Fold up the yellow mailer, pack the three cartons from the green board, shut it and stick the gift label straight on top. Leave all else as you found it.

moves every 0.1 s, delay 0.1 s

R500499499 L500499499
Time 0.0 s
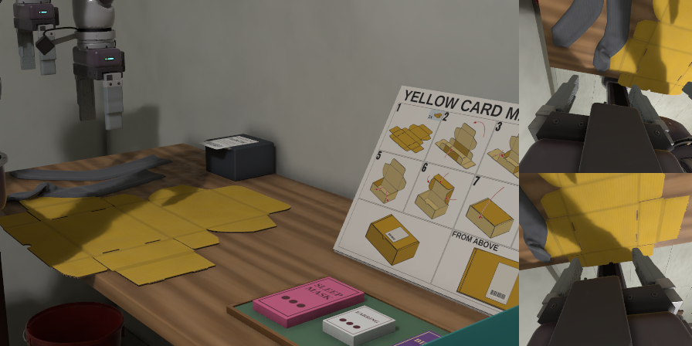C515 R427564593500600500560500420094e403463546 L386549647500600499560499420094e343458605

R499497499 L500497499
R499492499e500492500 L500492499e500492500
R499485499e500484501 L499485499e500484500
R500478499e500479500 L499478499e500479500
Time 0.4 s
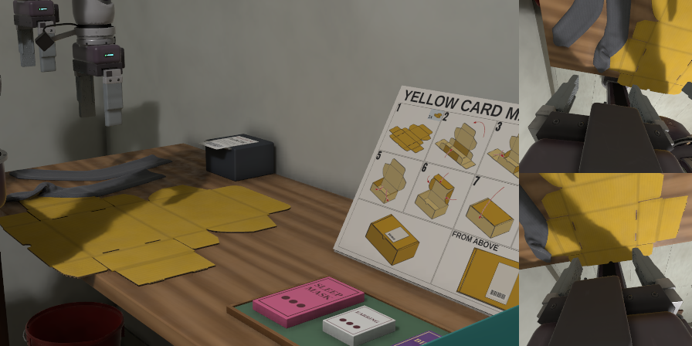C515 R427562593500600500559500420094e403462545 L386546647500600499560499420094e343457605

R500474499e499478498 L499473499e499478499
R500473499e499477497 L500472499e499476499
R499476499e500477500 L500476499e500477500
R499478500e500478500 L500478499e500479500
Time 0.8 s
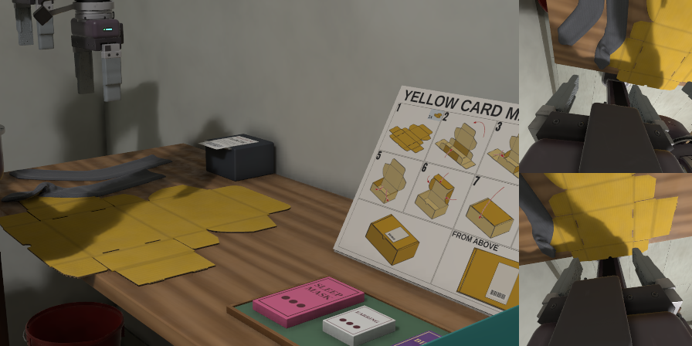C515 R427551593500600500559500420094e402453545 L386535647500600499560499420094e342447605

R500478500e500479500 L499478499e500478500
R500477499e500478500 L499478499e500478500
R500478499e500478500 L500478499e500479500
R499479499e500479501 L500478499e500479500
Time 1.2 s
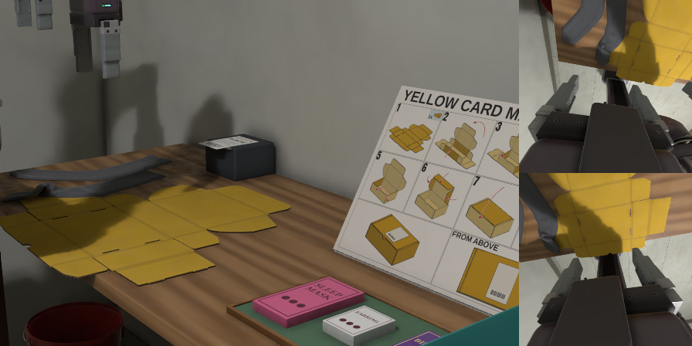C515 R427541593500600500559500420094e402443545 L386526647500600499560499420094e342437605

R499481499e501479501 L499481499e500480500
R500486499e502481503 L499486499e502482502
R500492499e501489503 L500492499e502489502
hold
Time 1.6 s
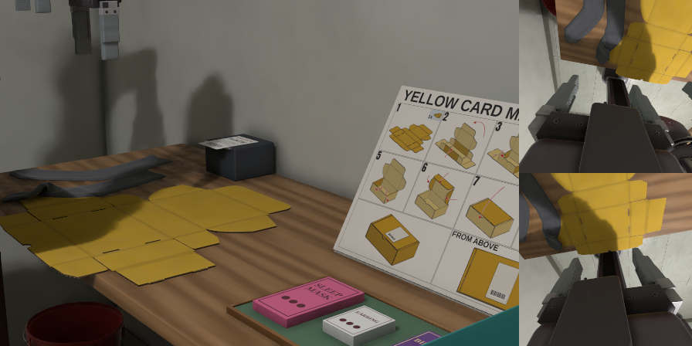C515 R427534593500600500560500420094e403434545 L385519647500600499560499420094e343429605

hold
hold
hold
hold
B498494499
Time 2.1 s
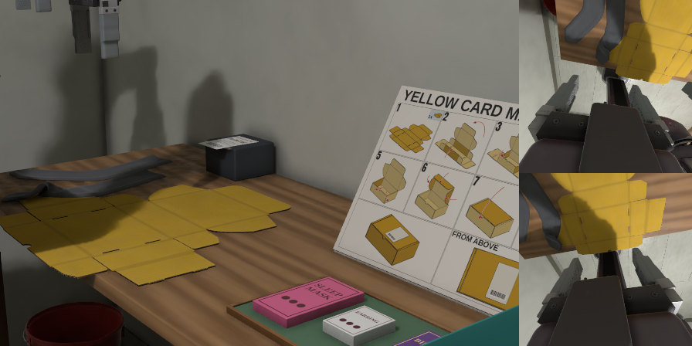C515 R427534593500600500559500420094e403433546 L386519647500600499560499420094e343428605

B495483498
B491470498
B488458496
B485449495
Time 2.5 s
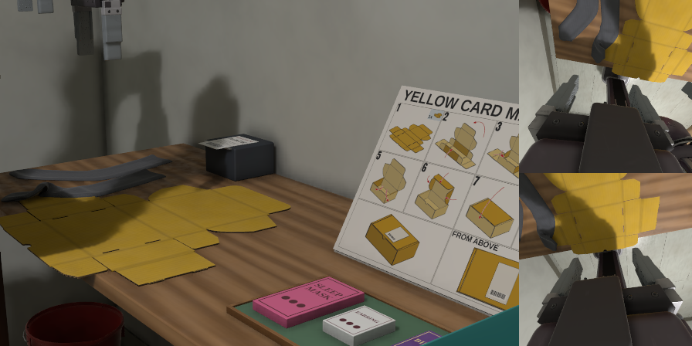C515 R430534585500600500559500419094e405433538 L389519639500600499560499420094e345428599

R501499496 B484444495
B483444495
B484447495
B486454496
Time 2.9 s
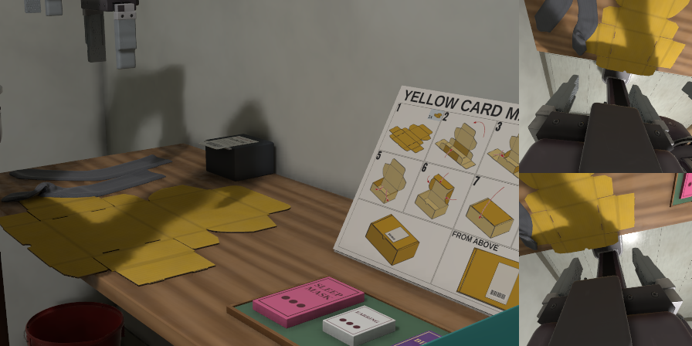C515 R440534558500600501558500418094e414433515 L400518613500600499558500419094e355428576

L498500502 B490464497
B493477497
B497490499
hold
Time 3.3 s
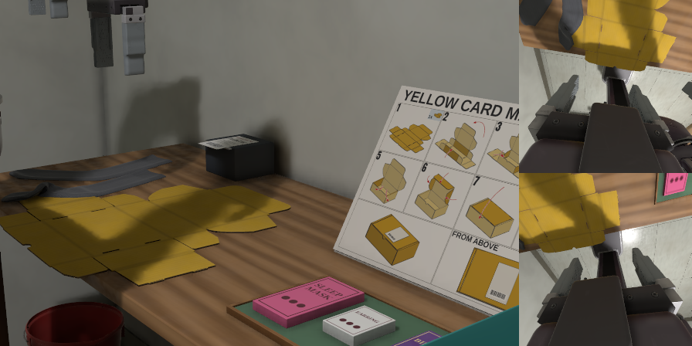C515 R445534543500600501557501418094e419433499 L406518599500600500558500418094e361428560

hold
hold
hold
hold
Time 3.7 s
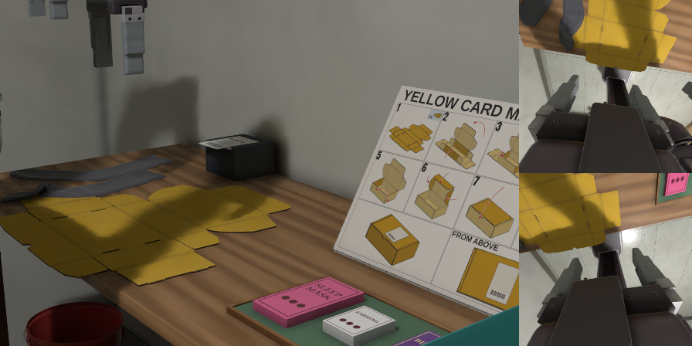C515 R444534546500600500557500418094e419433498 L405519601500600499558499418094e361428560

hold
hold
hold
hold
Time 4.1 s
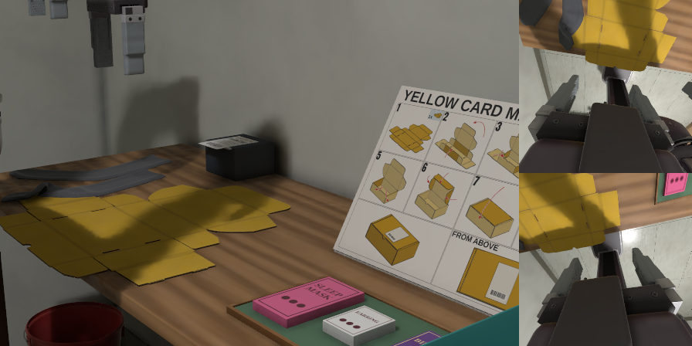C515 R445534545500600500557500418094e419433498 L405519600500600499558499418094e361428560

R506514506500500500495 L504518509500500500495
R513529512501500501490 L509536518499500499490
R517535517 L512544524
R517534517501500500496 L512543525500500499496
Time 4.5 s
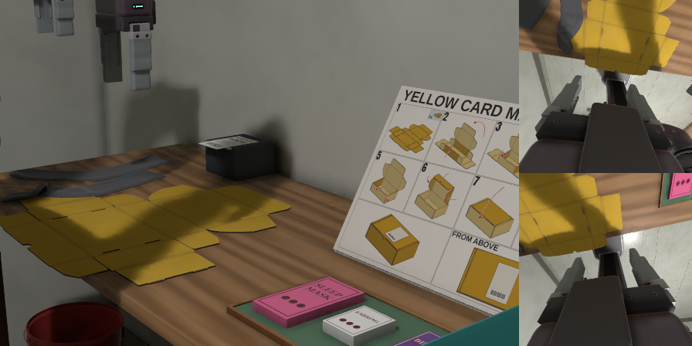C515 R448542548499600501557501418084e423436504 L407529606501600498558498419084e366430566

R516534516502499500500 L510543523500500499500
R515534514502499500495 L509543522500500499495
R515533514502500500500 L509542521
R516533515502500500495 L510542522500500499495
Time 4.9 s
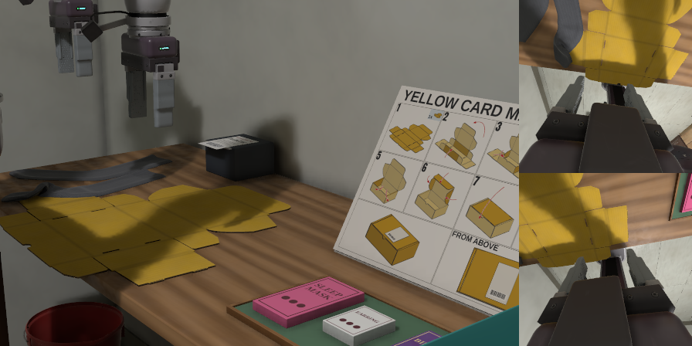C515 R455557556498600502558502418075e432446516 L412548616501600496558497419075e379438581

R516534516 L511543523500500498500
R516535516502500500495 L511543523500500498495
R515534515 L510543522
R515533514502500500495 L510543522501500499495
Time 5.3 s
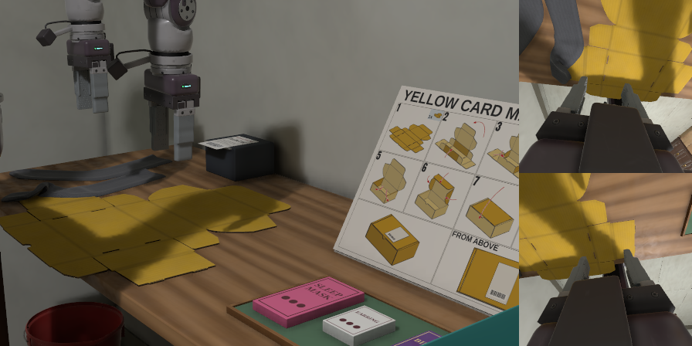C515 R462572563497600503558504418065e439459525 L417566627502600495558495419065e388452595

R516533515 L510543523
R516534515502499500496 L510542522500499499496
R514535514 L510542520
R513535513502500500500 L510542518500500498500
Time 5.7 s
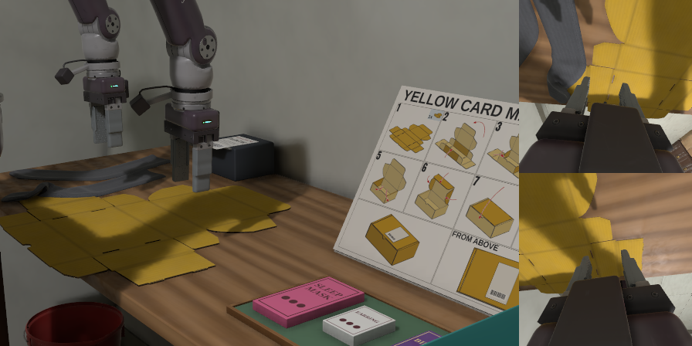C515 R469587570496600504558506419056e446473532 L421585637503600494558494419056e395469606

R509537509 L508542511
R505536506 L506538504
R502522502 L503522500
L500507499
